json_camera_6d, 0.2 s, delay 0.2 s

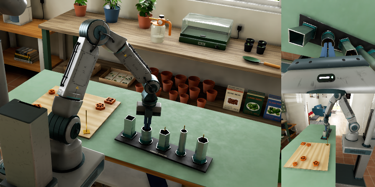R 31 153 1663, -6 86 50, 100 6 2, 3. Base. Camera 1047, 6 -87 -49
{"arm": {"position": [0.031, 0.153, 1.663], "rotation": [0.014, -0.499, 0.866, 0.998, 0.062, 0.020], "gripper": 0.003}, "base": [0.000, 0.000, 0.000]}

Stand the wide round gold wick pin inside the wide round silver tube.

{"arm": {"position": [0.030, 0.154, 1.664], "rotation": [0.013, -0.500, 0.866, 0.998, 0.062, 0.020], "gripper": 0.014}, "base": [0.000, 0.000, -0.001]}
